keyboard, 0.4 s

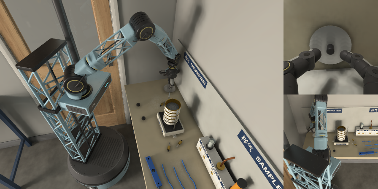R 225 1032 1139, 0 100 -1, -8 1 100, 37, tips 0 -32 176, 30 123 158, 0 29 178, -30 125 157. Base. Camera 1093, -1 71 70, 100 2 0

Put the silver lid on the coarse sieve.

> d1 f17
